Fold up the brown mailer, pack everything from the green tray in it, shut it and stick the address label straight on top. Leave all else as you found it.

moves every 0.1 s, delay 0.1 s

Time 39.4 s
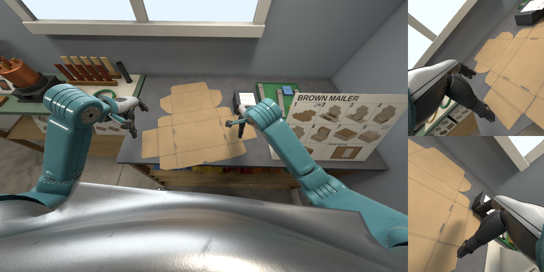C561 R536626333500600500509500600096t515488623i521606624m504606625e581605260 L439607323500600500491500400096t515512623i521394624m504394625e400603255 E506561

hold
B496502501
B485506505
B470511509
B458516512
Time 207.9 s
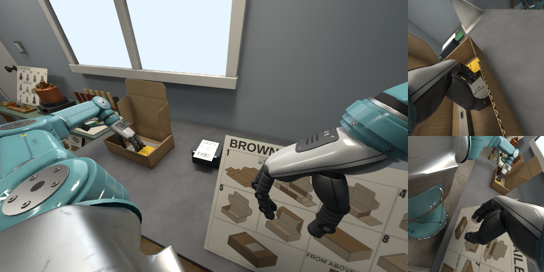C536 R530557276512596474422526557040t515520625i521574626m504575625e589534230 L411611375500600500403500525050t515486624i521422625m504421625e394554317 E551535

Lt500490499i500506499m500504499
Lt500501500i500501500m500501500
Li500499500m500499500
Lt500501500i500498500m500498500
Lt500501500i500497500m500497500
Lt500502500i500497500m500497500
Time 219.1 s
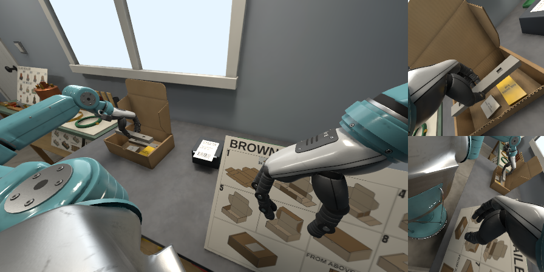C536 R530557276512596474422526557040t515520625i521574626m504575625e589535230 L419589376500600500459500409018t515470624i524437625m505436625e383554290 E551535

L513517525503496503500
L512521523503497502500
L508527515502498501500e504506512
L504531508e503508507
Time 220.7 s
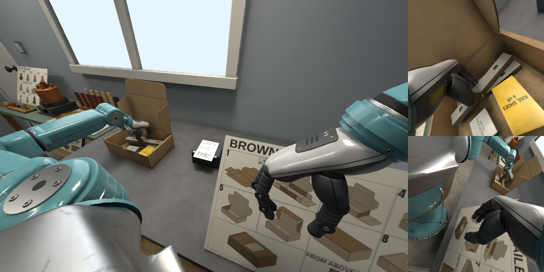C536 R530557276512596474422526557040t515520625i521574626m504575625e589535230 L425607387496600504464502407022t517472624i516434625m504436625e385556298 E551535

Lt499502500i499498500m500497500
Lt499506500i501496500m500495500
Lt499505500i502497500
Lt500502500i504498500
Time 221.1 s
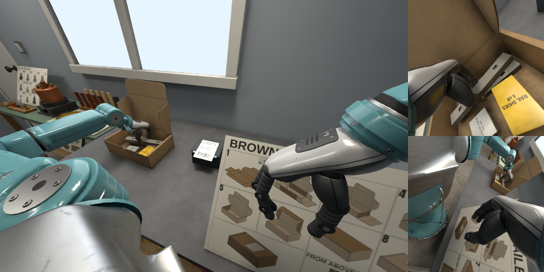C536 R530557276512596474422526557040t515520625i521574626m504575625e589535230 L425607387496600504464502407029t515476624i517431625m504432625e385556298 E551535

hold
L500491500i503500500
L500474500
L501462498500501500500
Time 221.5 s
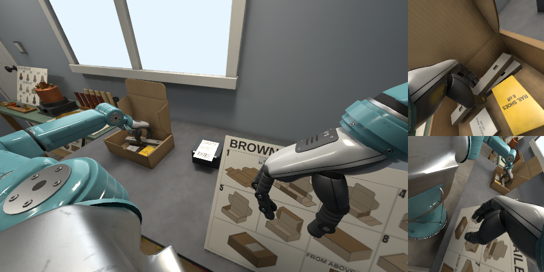C536 R530557276512596474422526557040t515520625i521574626m504575625e589535230 L425605387496600504464502407032t515477624i521430625m504430625e385555298 E551535

L502459496499503500500e500493502
L506468489499509500500e499498498
L512482477499518499500e498503492
L518494465498527499500e496508484
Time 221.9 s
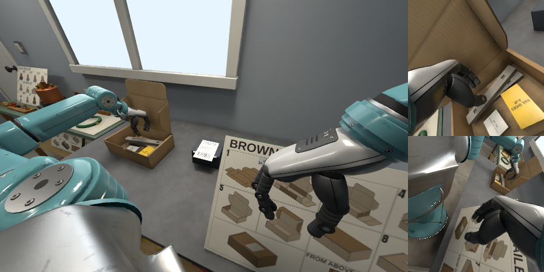C536 R530557276512596474422526557040t515520625i521574626m504575625e589535230 L427590383497600504455502411031t515477624i521430625m504430625e385554296 E551535

L523500456498534499500e497510484
L528502457497535499500e498508490
L531502463497532499500e501505501
L537502477498525499500e504504513
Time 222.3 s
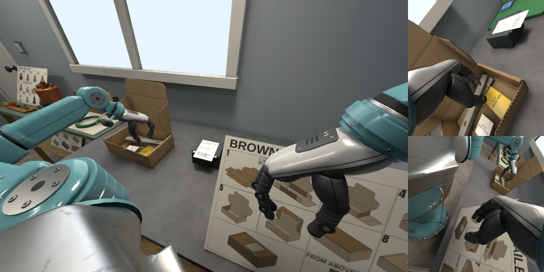C536 R530557276512596474422526557040t515520625i521574626m504575625e589535230 L437590367499600502420500440031t515477624i521430625m504430625e384557292 E551535

L544502492498516499500
L550502505498509499500
L553501514
L554500519
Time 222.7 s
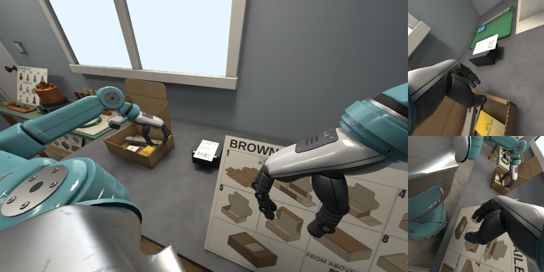C536 R530557276512596474422526557040t515520625i521574626m504575625e589535230 L456590364500600500409500459031t515477624i521430625m504430625e388554306 E551535

L555500521e525491546
L555500521
L555500521
L554500521
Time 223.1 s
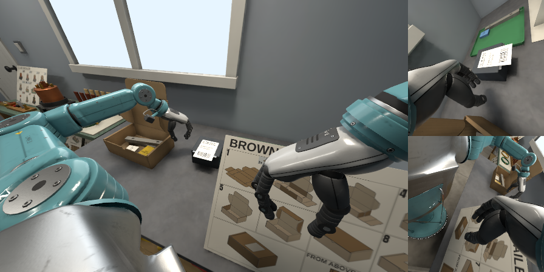C536 R529557276512596474422526557040t515520625i521574626m504575625e588534230 L479590372500600499409500459031t515477624i521430625m504430625e400549325 E551535

L554500521
L554500521
L555500520501499500500e544492530
L556499516501497500500e547490527
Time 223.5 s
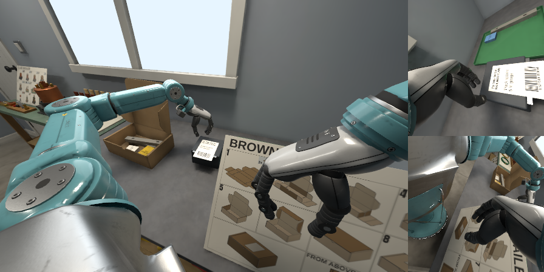C536 R529557276512596474422526557040t515520625i521574626m504575625e589534230 L501590381500600499409500459031t515477624i521430625m504430625e419546340 E551535

L557499511501494499500
L557499505501490499500
L557500499501487500500
L556499492501483500500
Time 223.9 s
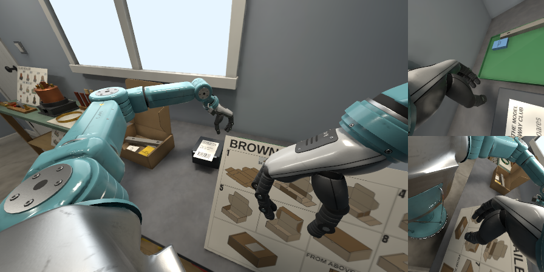C536 R530557276512596474422526557040t515520625i521574626m504575625e589535230 L526590385500600499414499450031t515477624i521430625m504430625e440543348 E551535

L556499487501481500500
L556499484501479499500e555491503
L556499483501479499500e558489498
L555499483501479500500
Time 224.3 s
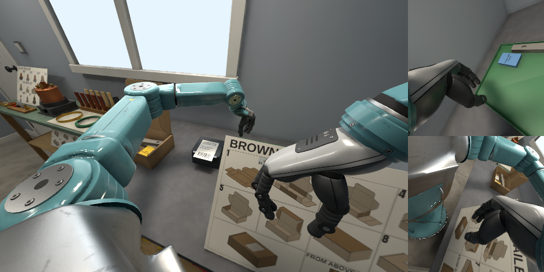C536 R530557276512596474422526557040t515520625i521574626m504575625e589535230 L549590379500600499431500428031t515477624i521430625m504430625e463540350 E551535

L555500482501479500500
L552501483501480500500
L546503485501483500500
L533510489501487500500
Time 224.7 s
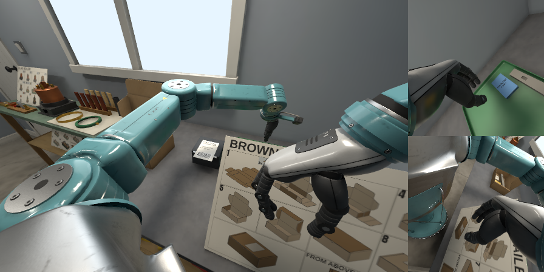C536 R530557276512596474422526557040t515520625i521574626m504575625e589535230 L572590372500600500455500411031t515477624i521430625m504430625e490540343 E551535

L518520494500493499500
L507520498500497499500
L501511500
L500503500
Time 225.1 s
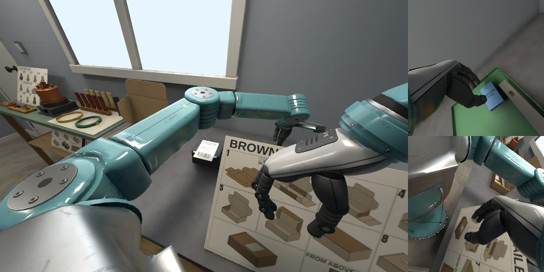C536 R530557276512596474422526557040t515520625i521574626m504575625e589535230 L579597370500600500463500407031t515477624i521430625m504430625e496543340 E551535

hold
hold
hold
hold
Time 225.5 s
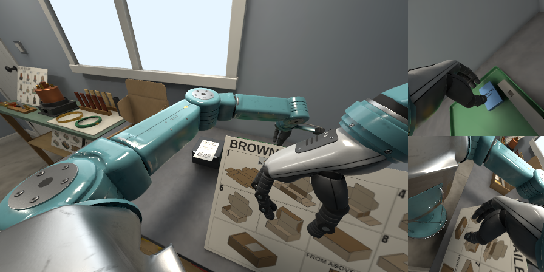C536 R530557276512596474422526557040t515520625i521574626m504575625e589535230 L579597370500600500463500407031t515477624i521430625m504430625e496543340 E551535

L500505500t500506500i500494500m500494500
L500511501t500511500i500488500m500488500
L500514501t500516500i500484500m500484500
L500514501t500518500i500483500m500483500e502502499
L500514501i500488500m500488500e502503499
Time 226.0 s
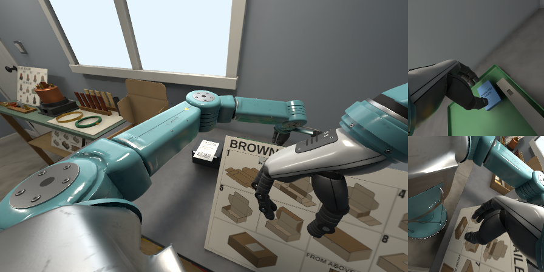C536 R530557276512596474422526557040t515520625i521574626m504575625e589535230 L579602370500600500463500407058t515489624i521417625m504416625e497545340 E551535

L500514501
L500516500
L501516500
L500514500
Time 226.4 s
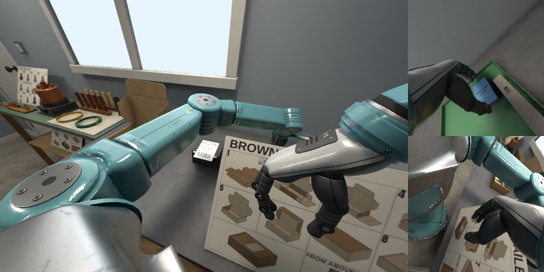C536 R530557276512596474422526557040t515520625i521574626m504575625e589535230 L579608371500600500463500407077t515499624i521408625m504407625e497549339 E551535

L500510500
L500505501
L500502500
hold
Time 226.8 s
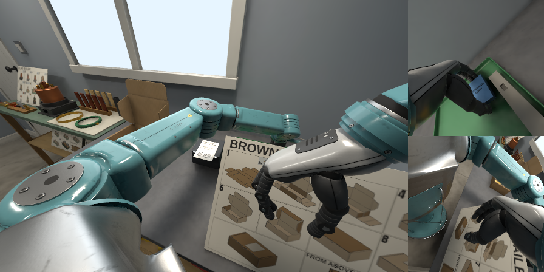C536 R530557276512596474422526557040t515520625i521574626m504575625e589535230 L579612371500600500463500407077t515500624i521408625m504407625e498550339 E551535

hold
hold
Lt500495500i500505500m500505500
hold
Lt500495500i500505500m500505500
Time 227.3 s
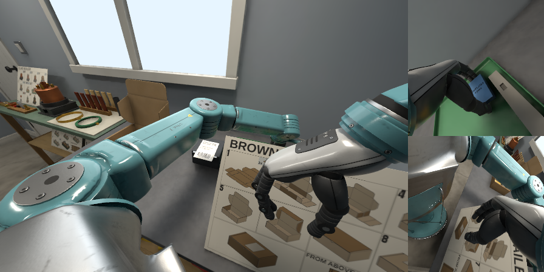C536 R530557276512596474422526557040t515520625i521574626m504575625e589535230 L579612371500600500463500407070t515496624i521411625m504411625e497550339 E551535

Lt500495500i500505500m500505500
Lt500499500i500505500m500505500
Lt500495500i500502500m500501500
Lt500487500i500506500m500502500
Lt501479499i500510500m500504499
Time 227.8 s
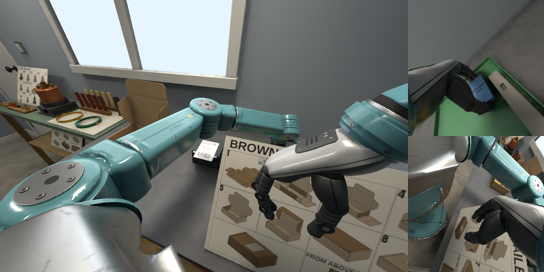C536 R530557276512596474422526557040t515520625i521574626m504575625e589535230 L579612371500600500463500407066t515495624i521414625m504413625e497550339 E551535

Lt501480499i500511500m500506499
Lt501480498i499513499m500508499
Li499514499
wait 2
L500482500
L500464500
